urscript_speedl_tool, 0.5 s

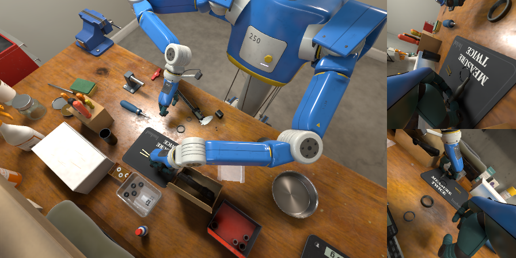R -96 657 413, 0 100 0, -54 0 -84, 19, tips 17 23 106, 17 71 108, 6 44 74. L -123 679 165, -20 91 -35, 87 0 -49, 3, tips 18 -31 106, 19 -54 108, 6 -45 64. Base. Camera 688, 0 90 44, 100 0 0

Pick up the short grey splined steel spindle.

speedl(in_tool([0.057, -0.011, 0.000, 0.01, 0.00, -0.59]), a=5) # right
rq_move(205) # right
set_thumb([0.000, 0.000, 0.000]) # right
set_index([0.000, 0.000, 0.000]) # right
set_middle([0.000, 0.000, 0.000]) # right
speedl(in_tool([0.000, 0.000, 0.000, 0.00, 0.00, 0.00]), a=5) # left
rq_move(255) # left
set_thumb([-0.002, 0.001, 0.002]) # left
set_index([0.000, 0.000, 0.000]) # left
set_middle([0.000, 0.000, 0.000]) # left
set_base([0.000, 0.000, 0.000])
